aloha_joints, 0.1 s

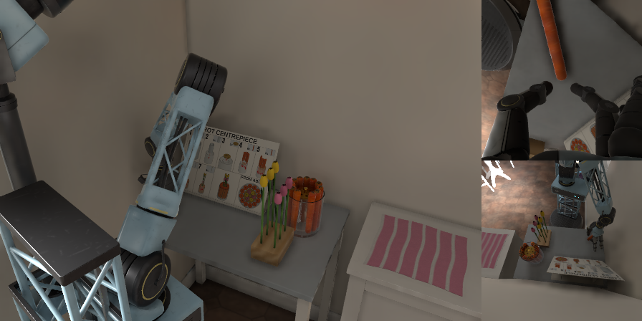R joints -12 39 42 117 -47 43 41, 478 393 811, 6 -6 -100, 72 70 0, 33, tips 0 -29 176, 30 125 156, 0 27 178, -30 124 157. Torso joints 415. Base. Camera -316 -678 1806, 64 57 -51, 68 -74 2
[-0.211, 0.682, 0.732, 2.045, -0.820, 0.742, 0.721, 0.22, 0.000, -0.029, 0.176, 0.030, 0.125, 0.156, 0.000, 0.027, 0.178, -0.030, 0.124, 0.157, 0.415, 0.000, 0.000, 0.000]

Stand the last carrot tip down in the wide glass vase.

[-0.119, 0.719, 0.824, 2.053, -0.829, 0.732, 0.491, 0.21, 0.000, -0.029, 0.176, 0.030, 0.125, 0.156, 0.000, 0.027, 0.178, -0.030, 0.124, 0.157, 0.415, 0.000, 0.000, 0.000]
